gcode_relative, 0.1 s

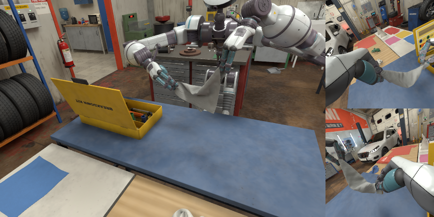R 767 -67 283, -12 78 -61, 96 25 13, 0, tips 21 51 154, 31 66 155, 6 60 155. L 762 168 387, 1 -19 -98, -99 10 -3, 0, tips 20 -49 154, 31 -63 155, 6 -62 154. Base. Camera 1564 294 668, -76 -41 -51, -44 89 -7

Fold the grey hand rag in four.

T1 G91 G1 X1.0 Y1.6 Z-9.0 A0.9 B2.0 C-2.8 S0.4
T2 G91 G1 X1.2 Y-0.5 Z4.7 A2.7 B-1.5 C0.6 S0.0
